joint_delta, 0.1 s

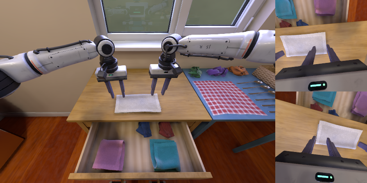R joints 105 24 -110 81 -72 77 -133, 527 -113 907, 0 6 -100, -9 99 6, 49. L joints 91 27 -87 86 91 -91 64, 507 106 907, 1 -5 -100, -8 100 -5, 48. Torso joints 320. Base. Head 0 45. Camera 151 0 1291, 71 0 -71, 0 -100 0

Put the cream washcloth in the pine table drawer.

R494498498502496493509500 L494497498496495505493500 B500500500
